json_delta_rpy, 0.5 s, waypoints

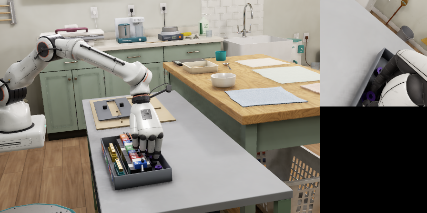R 590 -558 39, -1 21 -98, 3 -98 -21, 7, tips 23 46 176, 23 85 178, 10 64 89, -15 61 79, -31 59 72. Base. Camera 339 -1883 605, 20 94 -27, 97 -23 -5

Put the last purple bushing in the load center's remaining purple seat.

{"arm": {"position": {"x": -0.4, "y": -0.7, "z": -3.4}, "rotation": {"roll": -6.9, "pitch": -0.2, "yaw": -0.4}, "grip": 0.00, "thumb": {"thumb_x": 0.0, "thumb_y": 14.0, "thumb_z": -4.0}, "index": {"index_x": 2.0, "index_y": -13.4, "index_z": -4.2}, "middle": {"middle_x": -0.1, "middle_y": -0.6, "middle_z": 0.3}, "ring": {"ring_x": 0.4, "ring_y": -0.1, "ring_z": -0.1}, "little": {"little_x": 0.9, "little_y": -0.3, "little_z": 0.6}}}
